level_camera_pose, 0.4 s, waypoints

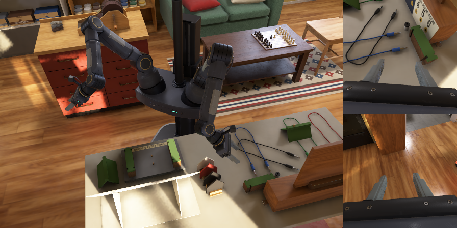R -565 939 1040, -77 64 0, 1 0 100, 56. L 255 1028 762, 68 73 -9, -14 1 -99, 66. Base. Camera 1148, -3 70 71, 100 4 0
R359735510423564500501500600056 L564757440568573491486501401066 B500500500

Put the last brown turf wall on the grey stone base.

L576765414566573518526500403066
